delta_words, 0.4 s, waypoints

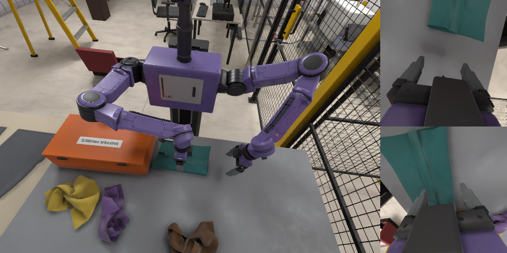R -7 736 381, -1 100 0, -14 0 -99, 80. L 224 754 378, -42 91 6, 14 0 99, 94. Base. Camera 1657, 4 78 62, 100 -4 0

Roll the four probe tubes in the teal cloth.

R down 13 tipaway 0 close 2 L right 0 open 1
